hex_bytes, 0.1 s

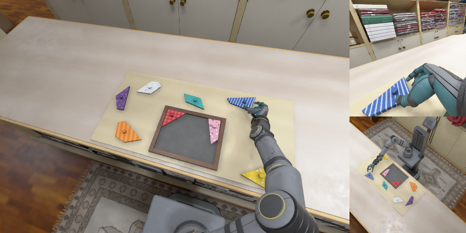R 313 684 417, -31 56 76, 93 0 38, 26, tips 13 12 104, 13 66 105, 5 36 62. Base. Camera 1642, -6 88 48, 100 7 0

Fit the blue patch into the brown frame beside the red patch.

7FF8097F9800800800AC1800800800800800800800800800800800800
